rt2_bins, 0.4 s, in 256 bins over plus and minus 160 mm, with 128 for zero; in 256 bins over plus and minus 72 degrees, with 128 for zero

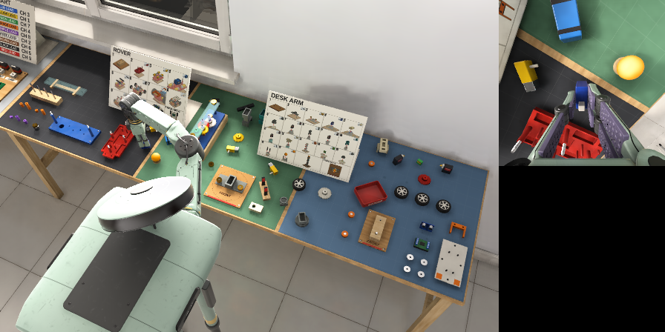R 679 482 52, 0 0 -100, -86 -52 0, 19. Base. Camera -279 -523 1669, 51 26 -82, 41 -91 -3

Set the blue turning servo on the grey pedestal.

0 126 125 194 128 128 129 254 128 128 128
